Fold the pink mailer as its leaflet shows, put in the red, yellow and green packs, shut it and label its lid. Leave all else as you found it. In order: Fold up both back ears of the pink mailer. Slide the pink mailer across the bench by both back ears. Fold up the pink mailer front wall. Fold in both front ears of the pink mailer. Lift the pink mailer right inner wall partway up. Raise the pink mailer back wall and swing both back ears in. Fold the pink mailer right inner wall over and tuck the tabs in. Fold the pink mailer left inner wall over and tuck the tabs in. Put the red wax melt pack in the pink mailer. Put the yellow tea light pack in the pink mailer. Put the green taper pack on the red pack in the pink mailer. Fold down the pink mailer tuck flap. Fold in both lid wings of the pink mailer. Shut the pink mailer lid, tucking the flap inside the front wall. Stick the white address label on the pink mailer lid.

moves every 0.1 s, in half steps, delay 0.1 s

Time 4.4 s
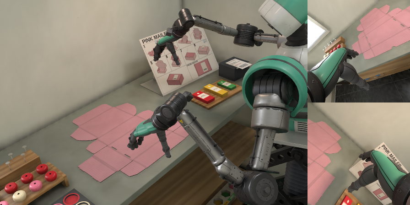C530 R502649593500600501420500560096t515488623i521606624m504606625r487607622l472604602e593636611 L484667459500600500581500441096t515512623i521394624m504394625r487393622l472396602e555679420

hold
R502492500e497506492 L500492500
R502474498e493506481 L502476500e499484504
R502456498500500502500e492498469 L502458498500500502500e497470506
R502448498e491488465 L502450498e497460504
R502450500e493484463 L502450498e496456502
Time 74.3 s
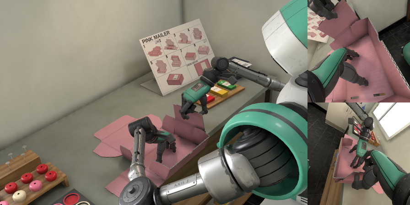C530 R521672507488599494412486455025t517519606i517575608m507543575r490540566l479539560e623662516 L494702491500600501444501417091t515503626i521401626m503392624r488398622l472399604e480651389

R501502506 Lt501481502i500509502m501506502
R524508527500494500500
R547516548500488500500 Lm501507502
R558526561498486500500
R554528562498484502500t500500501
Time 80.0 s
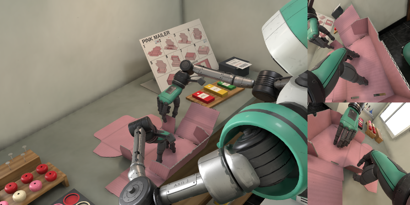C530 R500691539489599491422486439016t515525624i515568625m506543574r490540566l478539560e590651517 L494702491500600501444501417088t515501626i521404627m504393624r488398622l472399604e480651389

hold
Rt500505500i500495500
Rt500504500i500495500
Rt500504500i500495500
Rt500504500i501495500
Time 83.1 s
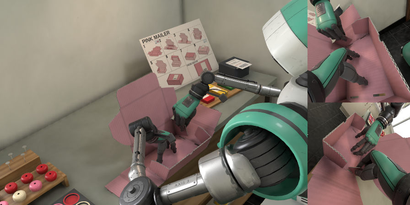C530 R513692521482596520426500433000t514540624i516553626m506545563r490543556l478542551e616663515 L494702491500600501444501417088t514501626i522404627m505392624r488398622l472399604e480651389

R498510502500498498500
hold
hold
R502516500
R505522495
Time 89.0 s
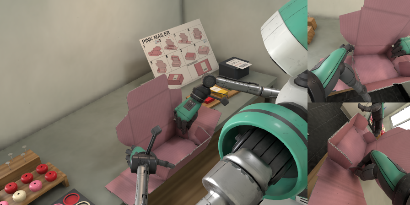C530 R514694520482596520426500432000t515540624i516553626m506545563r490543556l478542551e618664515 L485687472549569553576497435096t515536606i521370607m504369608r487369605l470377586e484644346

L512510515
L507514509m500501500
L505520505
L502524504t500497503i498504503m500504503r500503503l501502502
L501524504498496498500t500495505i497506505m501506505r500505504
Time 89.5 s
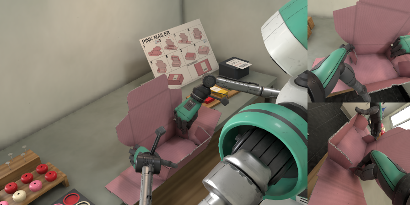C530 R514694520482596520426500432000t515540624i516553626m506545563r490543556l478542551e618664515 L487689475548569554576498435096t515536606i524369606m503369607r487369605l470377586e485648348

L501522504498492498500m501505505
L503522508498490500500t498496504i494502501m501500500
L502520512498486500500t497493505i494505503m501502501r500501501
L502522512498484500500t496487508i494508504m501504501
L500522512500486502500t495483511i494510506m501505503e515528508
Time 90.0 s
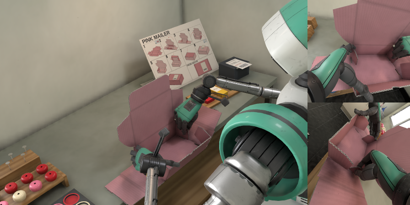C530 R514695519482596520426500432000t515540624i516553626m506545563r490543556l478542551e618664514 L487691476543569558580500440096t521537607i528371608m503372610r487374609l471382591e487652349

L499522510500490502500i494509505m501504502
hold
Lt494483510i494506503m501503501
hold
Lm501503502r500504504l500501501
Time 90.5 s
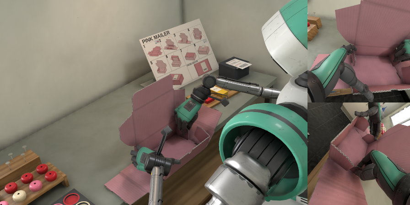C530 R514695520482596520426500433000t516540624i516553626m506545563r490543556l478542551e618664514 L487691477540569561583501445096t522534609i527378612m502375612r488375609l471382591e488654349

Lt493490505i494502501m502501501
Lt492497501i495499500m502500501
Lt492499500
Rt501506498i501493498
Rt501500500i500499500 Lt493496502m502500500
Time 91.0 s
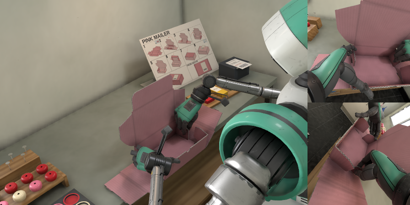C530 R514695520482596520426500433000t516540624i516553626m506545563r490543556l478542551e618664514 L487691478539569561584500445096t523531611i527377612m502376612r488378613l472384593e488654350

Rt500499500i500501500 Lt493494504m502501501r500496496l499495495
Rt500499500i500502500 Lt493492505i494502501
Rt501498500i500502500
Rt501498500i500503500 Lt493493504r500504503l501503503
Rt500492500i499509500m500498503r500498504l500499503
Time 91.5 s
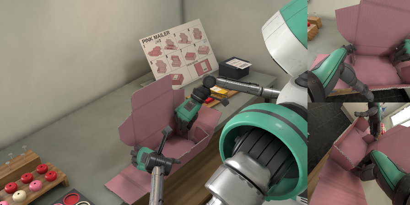C530 R514695520483596520426500432000t515537624i516555626m506545563r490543556l478542551e618664514 L487691478539569561584500445096t522534609i527376612m502375611r488375610l471379589e489654350

Rt499492500i498509500m500499503r500499504
Ri499507500m500499507r500498507l501498506 Lt493494504i495501501m502501501r500501501
Rl500499504
Rm500500503r500500503l500500503
Rm500500502r500500502l500500502 Lt493494503
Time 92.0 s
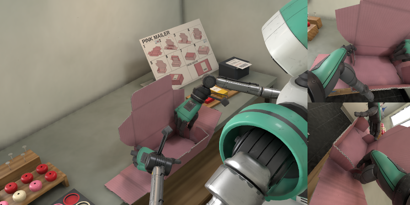C530 R514695520483596520426500432010t515529624i515564626m506543570r490541563l478540556e618664514 L487691478539569561584500445096t523534610i527376612m502374611r488379613l472383592e489654350

Rm500500502r500500502
hold
R500488502500502500500m500500502r500500502l501500501
R502462500500504500500m500500502 Lt493492505i494503501r500495496l499496496
R508442499498506500500 Lt493491506m502502502
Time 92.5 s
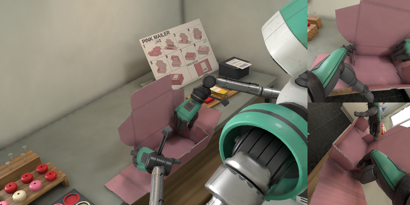C530 R514694520483596520426500433011t515528624i515565626m507543572r490541565l478540559e618664515 L487691478539569561584500445096t522535609i527375612m502374611r488379613l472383592e489654350

R516434500496506501500 Lt493490506i495504502
R529432506492504501500 Lt493493504i495502501r500504503l501503503
R540434515488504502500 Lm502502501
R551436520484504502500e543474517
R555434521482504502500
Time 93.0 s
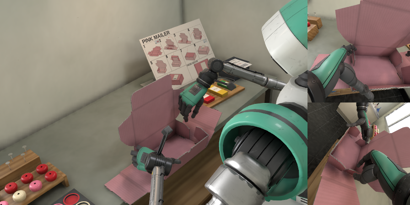C530 R521677520482597516423496436011t515528624i515565626m507543574r490541566l479540559e623660518 L487691478539569561584501445096t523534610i527376612m502375612r488378612l472382591e489655350

R543448517486504502500
R519474510492502499500
Rt500501500
hold
hold
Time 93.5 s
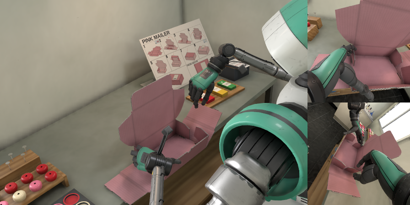C530 R530666522481598508422490439010t515528624i515565626m507543574r490541566l479540559e629655520 L487691478539569561584501445096t523534610i527376612m502374612r488380613l472383592e489655350

Rt500499500i500502500m500500501
Rt500490502i500512502m499501512
Rt499476502i501525502m498512533
Rt500466499i504531499m497541546
Rt500469496i507527496m500559536
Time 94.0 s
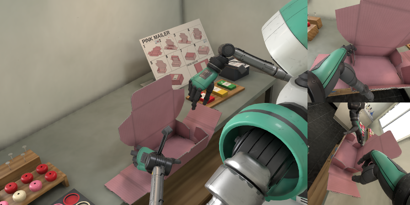C530 R530667522481598507422490439038t515513627i516584628m505548599r490541566l479540559e629655520 L487691478539569561584501445096t523534610i527376612m502374612r488380613l472383592e489655350

Ri507517496m502544516
Rt500491498m502525502
Rm501510500
Ri501501500
R503502510500498502500t500510501i500491501m500494500
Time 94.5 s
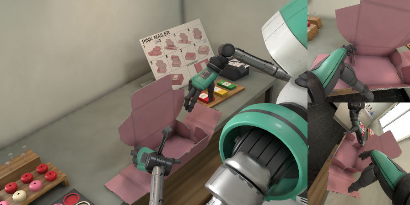C530 R529667522481598507422490439096t515487623i523606624m506605625r490541566l479540559e629655520 L487691478539569561584501445096t523534610i527376612m502374612r488380613l472383592e489655350

R520504528503494510500t500512502i500485502m500488500
R536504544506492515500t500512501i500485501m500488500
R545504553509490519500t500512500i500489500m500488500
R545506553509490519500t500504500i500496500m500495500
R545510553506490517500t500504500i500497500m500495500
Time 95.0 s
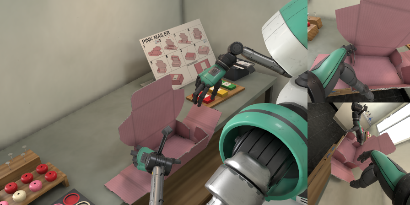C530 R537667531469595511427484433069t515504625i524588625m506590625r490541566l479540559e638655519 L487691478539569561584501445096t523534610i527376612m502374612r488380613l472383592e489655350

R543512551502492518500t500503500m500499500
R543518549500494516500t500499500i501500500
R538526543496498513500t500501500i500499500m500499500
R535532538493500511500t500505500i500497500m500496500r500500499
R528538531491500511500t500502500i499500500m500498500r500499500
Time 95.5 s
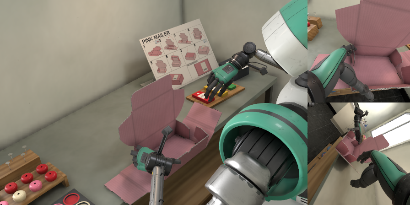C530 R548671542455589509434473430066t515506625i524586626m506587625r490541566l479540559e648656514 L487691478539569561584501445096t523534610i527376612m502374612r488380613l472383592e489655350

R517544520491498509500i500501500
R504548512493498507500
R497548504493498507500
R494542503495498505500
R496526501496500502500
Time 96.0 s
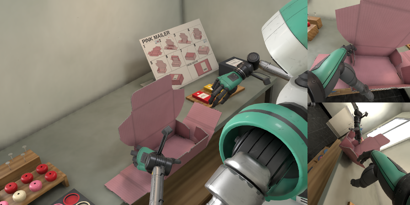C530 R551682545447585502438463431063t515508625i524586626m506586625r490540566l479540559e648661509 L487691478539569561584501445096t523534610i527376612m502374612r488380613l472383592e489655350

hold
hold
hold
L498524502502500504500
L498526502505500505500
L496528502505498505500
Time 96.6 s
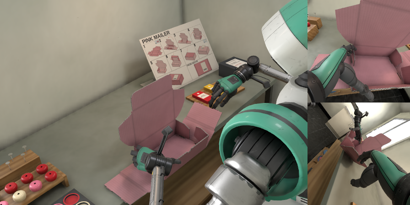C530 R551683545447585501438462431063t515508625i524586626m506586625r490540566l479540559e648662508 L487691478539569561584502445096t523534610i527376612m502375612r488380613l472383592e489655349

L497530504505498505500
L497530504503500506500
hold
L495530507
hold
